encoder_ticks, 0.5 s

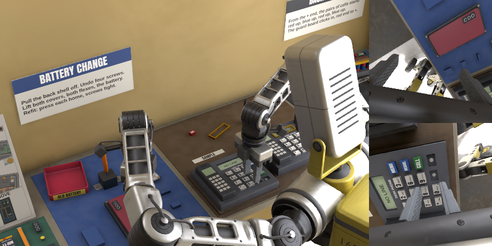R joints 116 29 -104 125 -71 77 19, 306 -66 60, -1 -1 -100, -95 30 0, 33. L joints 132 56 -110 100 -65 101 -111, 410 281 186, 0 0 -100, 45 -89 0, 110. Torso joints 220. Base. Camera -405 1052 1235, 52 -61 -60, -77 -64 -1
3371,2374,869,3469,1243,2927,2259,33,3549,2682,799,3185,1310,3200,790,110,220,0,0,2048

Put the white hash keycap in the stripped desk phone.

3376,2603,845,3428,1208,3051,1736,34,3549,2682,799,3185,1310,3200,790,110,221,0,0,2048
